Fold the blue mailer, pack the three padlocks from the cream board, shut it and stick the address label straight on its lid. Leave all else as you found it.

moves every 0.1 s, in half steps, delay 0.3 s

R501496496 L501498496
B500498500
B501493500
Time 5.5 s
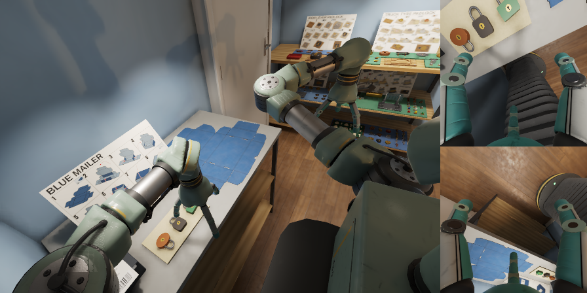C540 R595612412500600500450500413142t500418647i571541647m429541647e530567393 L470628335500600500549500587142t500582647i571459647m429459647e448561268

R502498499 B502485499
B504477498
B505469498
B506463498
B507457498
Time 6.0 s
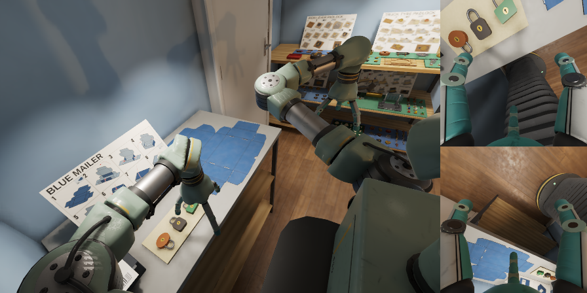C540 R597611415500600500450500413142t500418647i571541647m429541647e532567396 L471628338500600500550500587142t500582647i571459647m429459647e449561271

B507451497
B508446496
R502498499 B509443496
B509440496
B509438497
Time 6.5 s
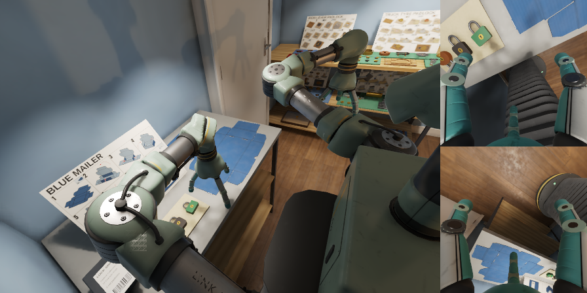C540 R606612436500600500450500414142t500418647i571541647m429541647e540567415 L480628360500600500550500586142t500582647i571459647m429459647e456562291

B510437496
B510437496
B509437496
B509439497
B509443497
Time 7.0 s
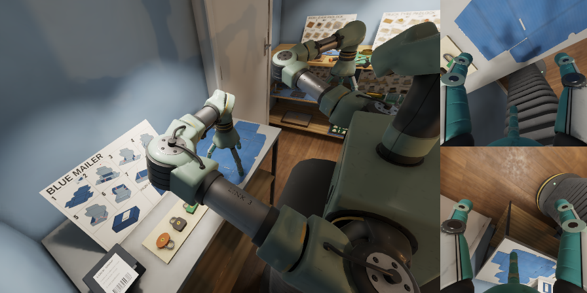C540 R621612466500600500448500414142t500418647i571541647m429541647e554567445 L493628391500600500552500586142t500582647i571459647m429459647e468562322

B508447497
B507451497
B507457497
B506463497
B504470498
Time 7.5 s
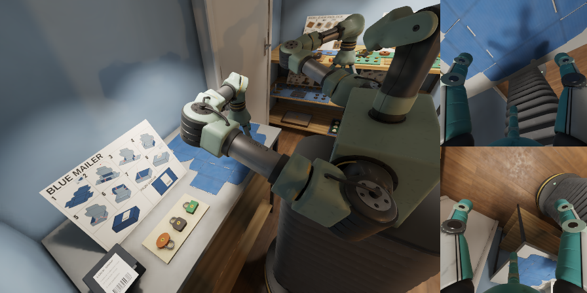C540 R634612494500600500447500415142t500418647i571541647m429541647e567567474 L506628421500600500553500585142t500582647i571459647m429459647e480561352

B503477499
B503485499
B502492499
hold
hold
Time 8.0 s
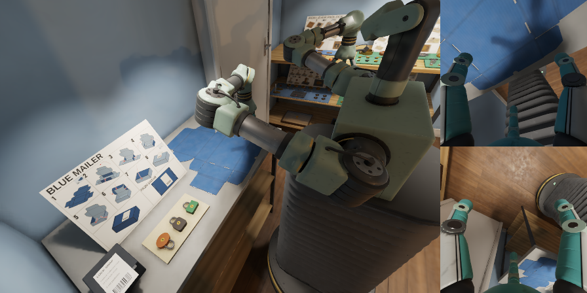C540 R642612509500600500447500415142t500418647i571541647m429541647e575567491 L513628437500600500553500585142t500582647i571459647m429459647e487561370

hold
hold
hold
hold
hold
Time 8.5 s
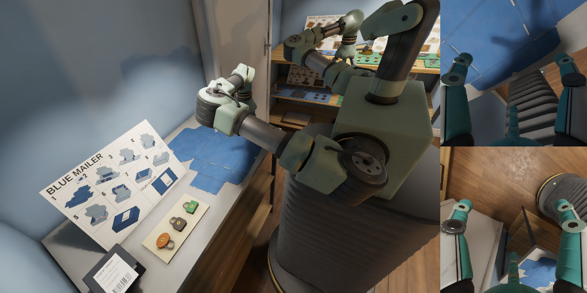C540 R642612509500600500447500415142t500418647i571541647m429541647e576567493 L513628437500600500553500585142t500582647i571459647m429459647e488561372

hold
hold
hold
hold
hold
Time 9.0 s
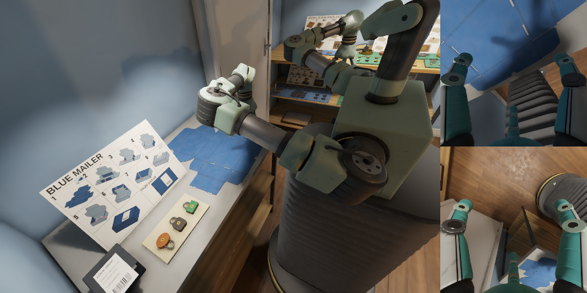C540 R642612510500600500447500415142t500418647i571541647m429541647e577567493 L513628438500600500553500585142t500582647i571459647m429459647e488562372

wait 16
L503498497501498498500
L505498495499498496500
L510498492500496494500e500500500
L515498492498492491500
L520498489499490487500e499498498
L522498487498488485500e497500495
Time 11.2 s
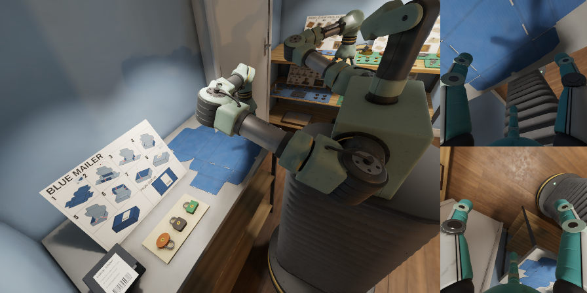C540 R643612510500600500447500415142t500418647i571541647m429541647e577567493 L514628438501600500553500585142t500582647i571459647m429459647e488562372

L526498486499484481500e496498493
L531496486498482479500e496498493
L535494485497478474500e492502490
L540490484495476472500e492502490
L542488482494472469500e491502487
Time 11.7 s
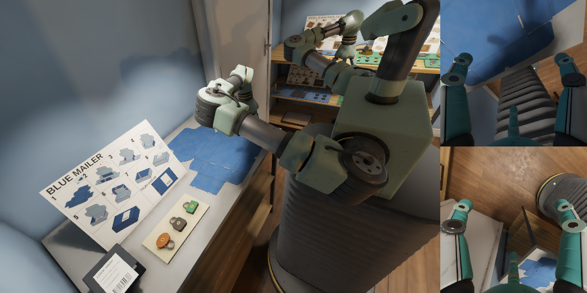C540 R643612510500600500447500415142t500418647i571541647m429541647e577567493 L519629436512599499544495590142t500582647i571459647m429459647e487561371

L546484482492470467500e490504485
L548480484491466464500e490500483
L550476485490462460500e490500483
L551470489487458457500e491496481
L552464491485456455500e489500480
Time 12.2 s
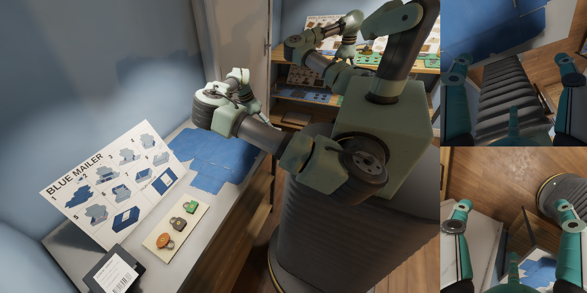C540 R642612510500600500447500415142t500418647i571541647m429541647e577567493 L527627433531595499528492596142t500582647i571459647m429459647e486561368

L552458493484452454500e489502480
L549452497480450451500e486502475
L545446502477446448500e488500476
L539440509474444445500e486502474
L534434513472440445500e486502474
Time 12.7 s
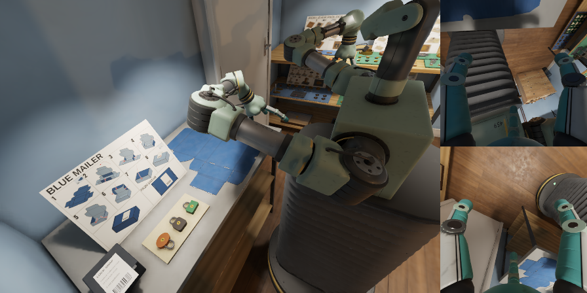C540 R643612510500600500447500415142t500418647i571541647m429541647e577567493 L539619432559580505493500600142t500582647i571459647m429459647e483560363

L526430519468438442500e485506471
L516426523465436439500e486502469
L504426530461434438500e486504469
L493426533458434435500e488502470
L481426538456432432500e488504470
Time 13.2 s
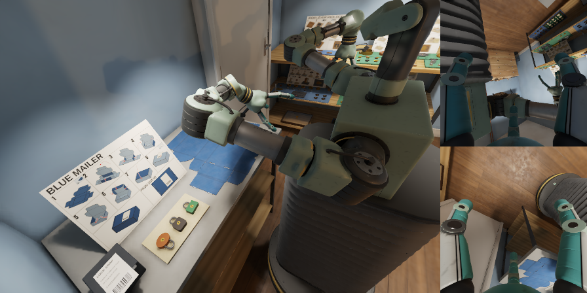C540 R642612510500600500447500415142t500418647i571541647m429541647e577567493 L545608435579558518461525589142t500582647i571459647m429459647e481559358

L467428545456432432500e487504465
L452434547456432432500e487506465
L439440550458430433500e487506465
L424450552462430434500e487508465
L409460552465428439500e487508463
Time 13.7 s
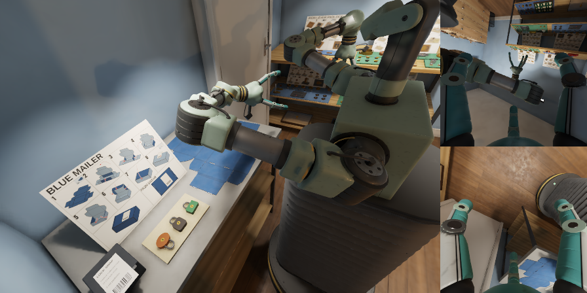C540 R642612510500600500447500415142t500418647i571541647m429541647e577567493 L543593444585529545449567553142t500582647i571459647m429459647e479559351

L396474548469426446500e487514465
L383490541470424457500e486516461
L380506529473426470500e487516463
L382522515472430480500e487518463
L388536501471436492500
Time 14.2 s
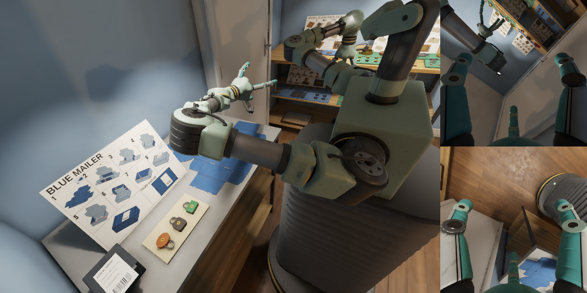C540 R642612510500600500447500415142t500418647i571541647m429541647e577567493 L525584456563512577468594511142t500582647i571459647m429459647e476559344

L398548487467442499500e490518468
L406556472464448505500e490520468
L418564459459456507500e491520471
L428568445456462509500e493514471
L441572434452470508500e493514471
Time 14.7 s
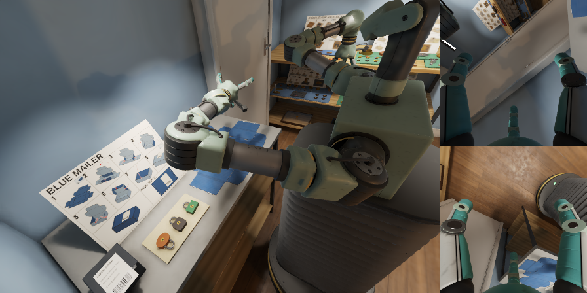C540 R642612510500600500447500415142t500418647i571541647m429541647e577567493 L500591458521527594481595477142t500582647i571459647m429459647e473564335

L453572423450476507500e495514474
L463570415448482507500e495514474
L473568408448488507500e495514472
L483564404448494507500e496514476
L492560400448500507500e496514476
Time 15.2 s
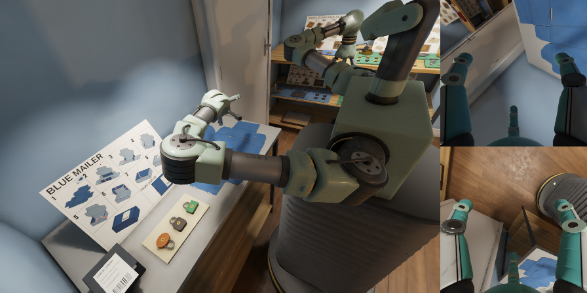C540 R642612510500600500447500415142t500418647i571541647m429541647e577567493 L487605447501553585485584448142t500582647i571459647m429459647e472566329

L499552398449504505500e497516481
L503544399451508505500e497516481
L506538400453512504500e498512479
L508532401456514502500e499510481
L509526405458516501500e498510483
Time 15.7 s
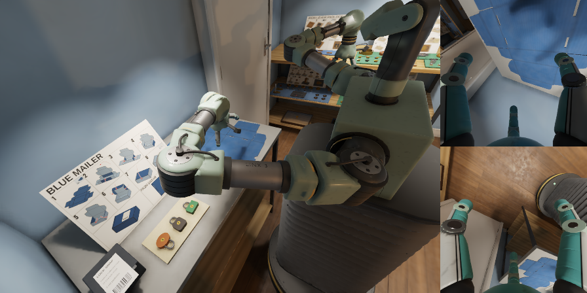C540 R642612510500600500447500415142t500418647i571541647m429541647e577567493 L484619426496581559483557420142t500582647i571459647m429459647e471570322

L512522410460518502500e498512485
L511516414464518503500e498510483
L511512420468520502500e499512487
L510508426471520500500e500506485
L510506432473520499500e499508487
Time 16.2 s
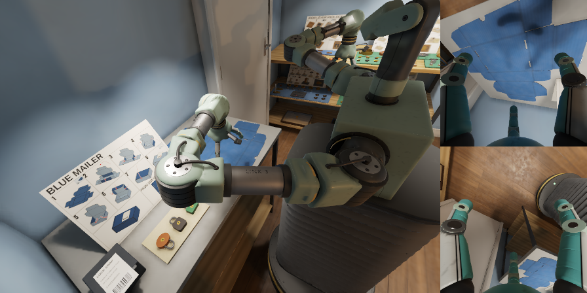C540 R642612510500600500447500415142t500418647i571541647m429541647e577567493 L486625409500593536474535410142t500582647i571459647m429459647e471571319

L508502440477518500500e500510494
L506500446479516501500e500508494
L504500454483514502500e500506494
L505498460485514500500e500504494
L503498468488512499500e499504496
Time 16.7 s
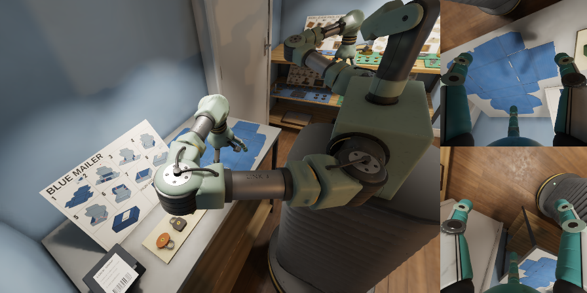C540 R643612510500600500447500415142t500418647i571541647m429541647e577567493 L488627394503598518462518409142t500582647i571459647m429459647e471573315

L503498474490510499500e499506498
L503498480
hold
L502498492
hold
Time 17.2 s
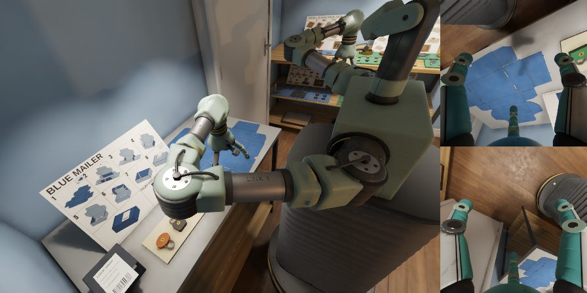C540 R642612510500600500447500415142t500418647i571541647m429541647e577567493 L488627387504600509454510412142t500582647i571459647m429459647e471573313

hold
hold
hold
hold
L501496496
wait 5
R502496499501500498500
R505494497
R505492497502502494500e494518500
R507488498504502493500e492520500
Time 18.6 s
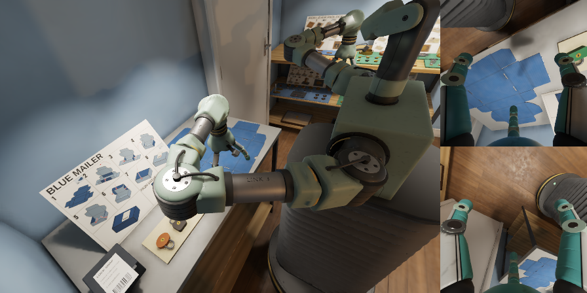C540 R643612510500600500447500415142t500418647i571541647m429541647e577567493 L489627386504600508453509412142t500582647i571459647m429459647e471573313

R509486498505502491500e491528502
R509484498505502491500e493528502
R509482498505502489500e493532502
R511480497506502485500e491538502 L503498497
R511476499507502483500e491542502
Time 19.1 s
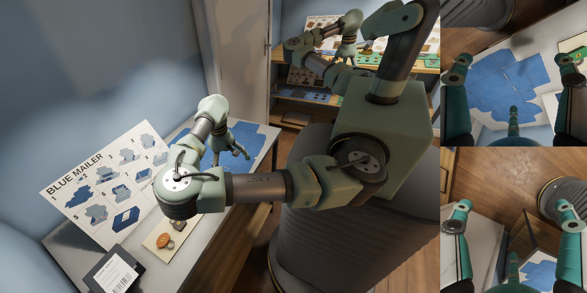C540 R644610510505600502446504416142t500418647i571541647m429541647e576570494 L489627386504600508453509412142t500582647i571459647m429459647e471573313

R511472499507502481500e491546502
R510470501508504479500e493552502
R512468501509504475500e497558503
R512464501509504474500e495562503
R510462501510504470500e496560501
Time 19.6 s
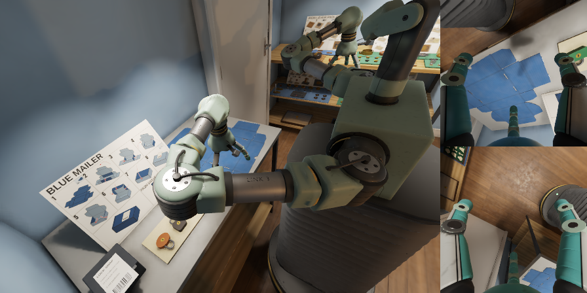C540 R646607510515599505445513417142t500418647i571541647m429541647e575576494 L489627386504600508453509412142t500582647i571459647m429459647e471573313

R508458500511506468500e502566501
R508454500510510463500e508574502
R506448500511514461500e510572501
R506448500512516458500e516578500
R503444497513520454500e523580500
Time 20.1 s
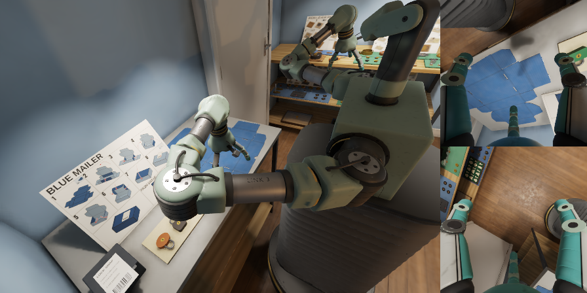C540 R648600511535593511447529420142t500418647i571541647m429541647e575587495 L489627386504600508453509412142t500582647i571459647m429459647e471574313

R499440496516524448500e531584500
R494436492519528445500e537586500
R486434492522532442500e546582500
R478432490526534437500
R468432489531534432500
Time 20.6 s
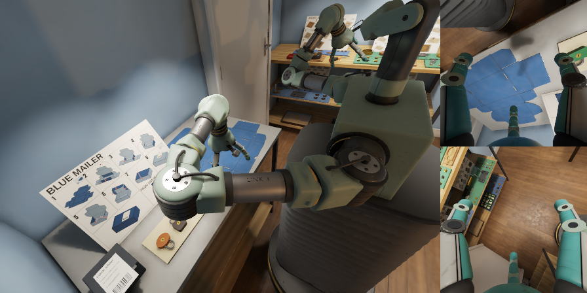C540 R650587511566574512451555433142t500418647i571541647m429541647e581605496 L489627386504600508453509412142t500582647i571459647m429459647e471574313

R456436488536532429500
R443442489541528424500
R428450491546522421500
R415462491550516416500
R403478492552508415500
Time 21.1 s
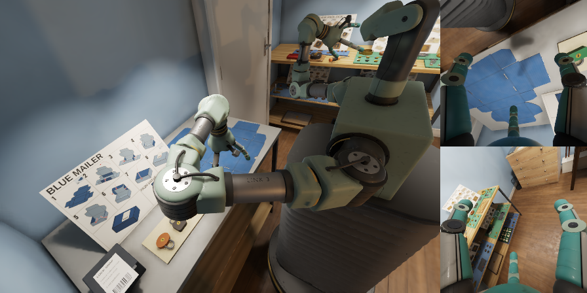C540 R644573509594534505471586458142t500418647i571541647m429541647e593622495 L489627386504600508453509412142t500582647i571459647m429459647e471574313

R391496491553498411500
R382516491550486408500
R376536491542476406500
R371554494523468407500
R368570499496466408500
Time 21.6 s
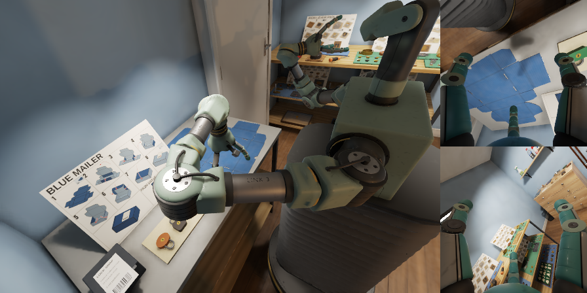C540 R626567508598480502520597489142t500418647i571541647m429541647e608633493 L489627386504600508453509412142t500582647i571459647m429459647e471574313

R365576507459476408500
R367572516430494408500
R374562522415514410500
R379552525410526411500
R379546525415534408500
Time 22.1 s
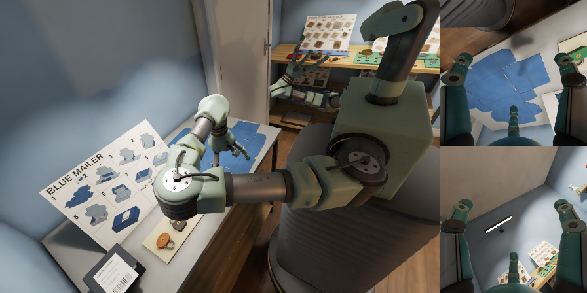C540 R599578509564426520575566503142t500418647i571541647m429541647e627640489 L489627386504600508453509412142t500582647i571459647m429459647e471574313

R376546520423534402500
R370548512433530395500
R365554502443524389500
R358560490455516382500
R352564474469506379500
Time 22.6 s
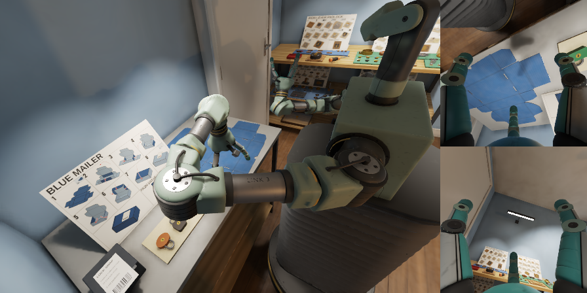C540 R573589515522422559594500465142t500418647i571541647m429541647e630643486 L489627386504600508453509412142t500582647i571459647m429459647e471574313

R345566454484496377500e482494505
R341562436501482384500e478492506
R343550422516470397500e475492508
R352528418526460418500e472486511
R366508420531454440500e471484515
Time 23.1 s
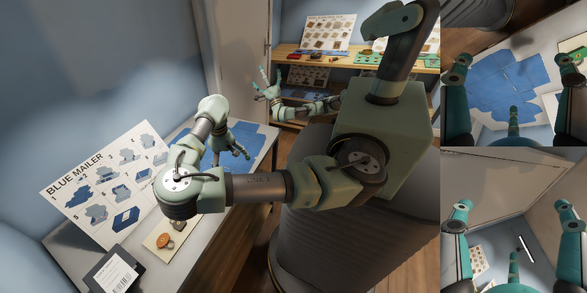C540 R542602512471443577558426466142t500418647i571541647m429541647e627644486 L489627386504600508453509412142t500582647i571459647m429459647e471573313

R381488426531452461500e470478519
R394476434530450475500e470476519
R404468441528448483500e470474519
R415466448525446486500e472472519
R422468452520446487500e472474519
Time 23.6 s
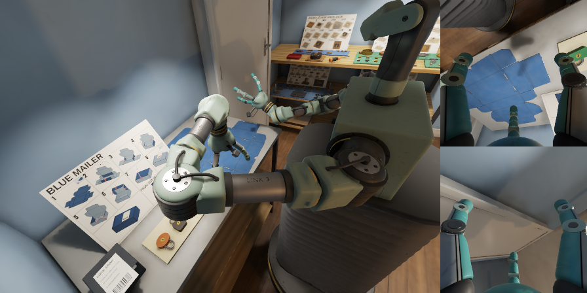C540 R511608495426456551526412461142t500418647i571541647m429541647e621641488 L489627386504600508453509412142t500582647i571459647m429459647e471573313

R429474456516448486500e472472519
R437478458514450485500e471472517
R443484459511450482500e471470517
R450490462510452478500e471472515
R458498464509454475500e471472515
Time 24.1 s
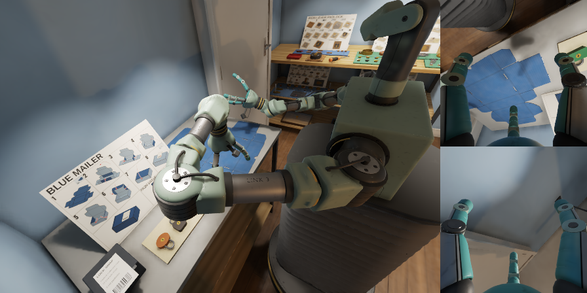C540 R496604485411459519531414459142t500418647i571541647m429541647e617638491 L489627386504600508453509412142t500582647i571459647m429459647e471574313

R465502468507456473500
R472508472506458471500
R480512476505460468500
R487516478505462466500e475476510
R495518482505464466500e475478508
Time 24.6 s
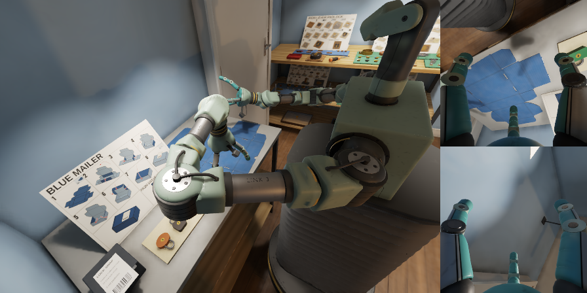C540 R486605477405473486530412464142t500418647i571541647m429541647e612632494 L489627386504600508453509412142t500582647i571459647m429459647e471573313

R500518485506468464500e475478508
R505520489504470464500e475476508
R508520492504472462500e475474508
R514522495504474462500e475472508
R518524496507476460500e473472507
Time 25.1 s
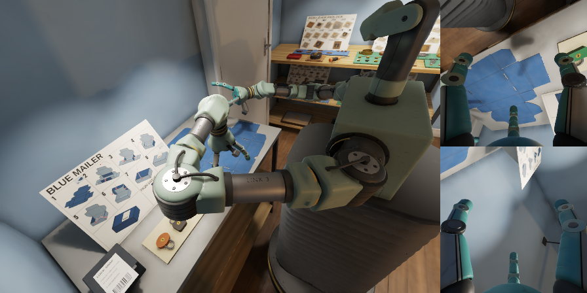C540 R484609472408495462518407468142t500418647i571541647m429541647e608626496 L489627386504600508453509412142t500582647i571459647m429459647e471573313

R519526497509476461500e473472507
R521528499511478461500e471470507
R523530500515480461500e471468507
R527532501517480461500e469466506
R526534503519482460500e469462506
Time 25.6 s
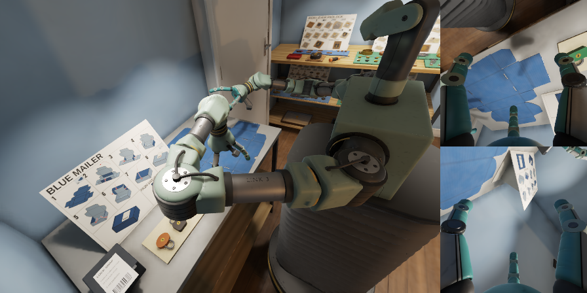C540 R487616471419523446497406465142t500418647i571541647m429541647e603620498 L489627386504600508453509412142t500582647i571459647m429459647e471573313

R528538505521482460500e467460506
R529538508525484461500e465458505
R530538512529484460500e466458503
R531538517531486461500e464456503
R530536521533486461500e462450502
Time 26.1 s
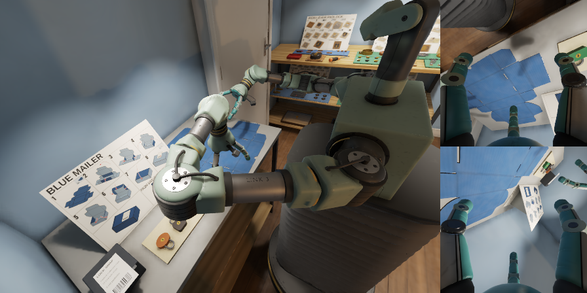C540 R492624472436550441478415452142t500418647i571541647m429541647e598613500 L489627386504600508453509412142t500582647i571459647m429459647e471573313

R530532527535488462500e465450501
R532528534535488464500
R533522538536490466500
R534518542536492468500
R534512544536494468500
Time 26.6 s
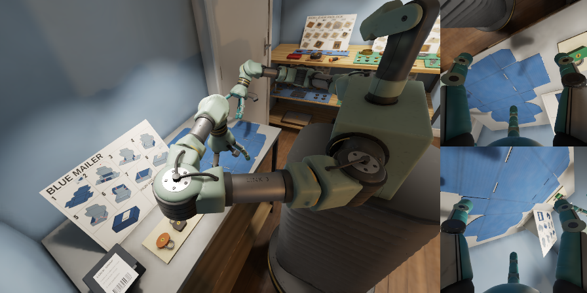C540 R498632476455574449465433434142t500418647i571541647m429541647e594605501 L489627386504600508453509412142t500582647i571459647m429459647e471573313

R533506546533494470500
R531502546532496474500
R529498545529496477500
R527494545529498479500
R526490542524498480500
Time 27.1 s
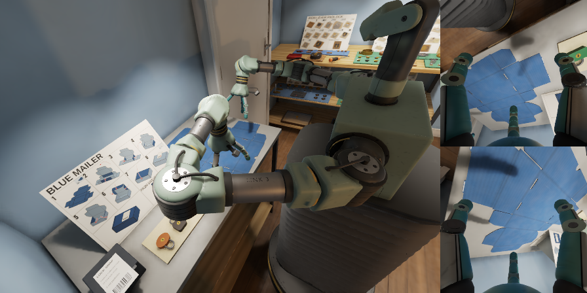C540 R506636487478592469456462419142t500418647i571541647m429541647e588595500 L489627386504600508453509412142t500582647i571459647m429459647e471573313

R525490538521500483500
R522490533519500484500
R519490528518500488500e490476497
R515490523515500490500e489478495
R512490518512500493500
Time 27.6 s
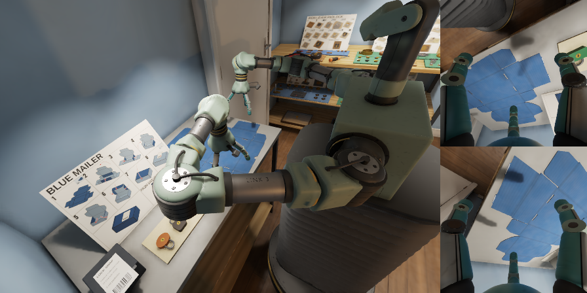C540 R510636495489598483454480414142t500418647i571541647m429541647e586590500 L489627386504600508453509412142t500582647i571459647m429459647e471573313

R509492511
R507494506505500497500
hold
hold
hold
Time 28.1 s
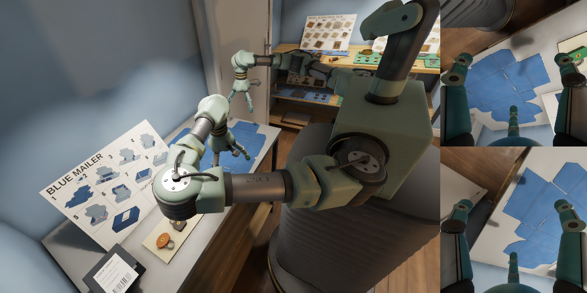C540 R513634500495600492453490412142t500418647i571541647m429541647e586586500 L489627386504600508453509412142t500582647i571459647m429459647e471573313

hold
hold
R503496497
R503494497
hold
hold
R503496497
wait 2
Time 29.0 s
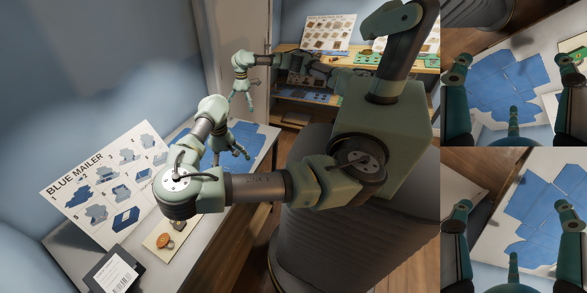C540 R513634500496600493453491412142t500418647i571541647m429541647e586585500 L489627386504600508453509412142t500582647i571459647m429459647e471573313

R505500497t500502500i499499500m501499500 L494502498t500498500i498501500m502501500
R505504497t500510500i491495500m509495500 L486508498t500490500i491505500m509505500
R507508496t500512500i490494500m510494500 L480512497t500488500i490506500m510506500
R507510496t500511500i491495500m510495500 L478514496t500489500i490506500m510506500
R508508494t500508499i491495499m509495499 L478516496t500492500i491505500m509505500
R508508494t500506500i491495500m509495500 L476516496t500494500i490506500m510506500
R507508496t500505500i491495500m509494500 L476516496t500495500i490506500m510506500
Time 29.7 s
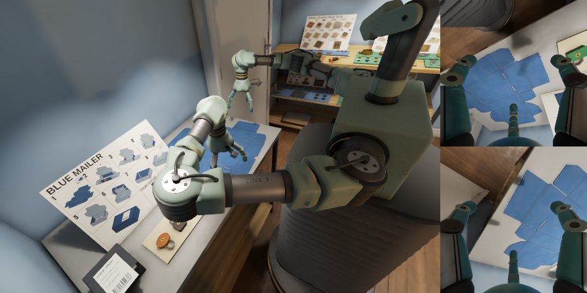C540 R514635500496600493453491412130t500427647i563537647m437537647e586586500 L487628386504600508453509412131t500574647i563463647m436463647e471574312

R507508496t500505500i490494500m510494500 L478514496t500495500i490505500m510505500
R507508496t500507500i490494500m510494500 L478514498t500494500i490506500m510506500
R507508496t500508500i490494500m510494500 L478514498t500492500i490506500m510506500
R507510496t500508500i490494499m510494498 L478514498500502500500t500491499i490506498m510506498
R507510496t500508500i490494495m510494495 L478516496t500491500i490506494m510506494
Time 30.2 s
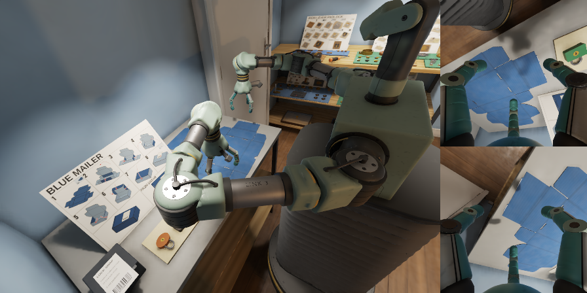C540 R515637499496600493453491412100t500438647i549528647m451528647e588587501 L482632385504600508453509412100t500562647i548472647m452472647e471578311

R508510494t500508500i490494491m510494491 L478514496t500491500i490506490m510506490
R508508494t500508500i488493487m511494488 L478514496t500492500i489506488m511506488
R508508494t500511495i496498494m504498494 L478514498t500489494i496502494m504502494
R507508496t500512492i496498494m504498494 L478516498t500488491i497502495m503502495
R507508496t500512489 L478514498t500488489i499501498m501501498
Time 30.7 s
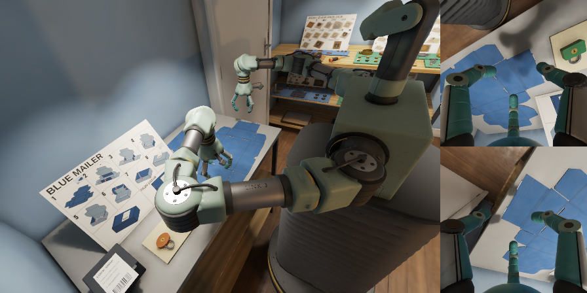C540 R516639499496600493453491412071t500449647i535520643m465520642e589588501 L477635385505600508453509412070t500551647i534480642m466480642e471581310

R507508496t500511492i497498498m503498498 L478514498t500489493i496502497m504502497
R507508496t500512497i489494494m511494494 L478514496t500489498i488507493m512507493
R507508496t500499500i499500500m501500500 L478516496t500501501i500500499m500500499
R507508496t500499497 L478514496499500502500t500501498i501499501m499499501
R507508496i505503502m495503502 L478514498t500504498i506497503m494497503
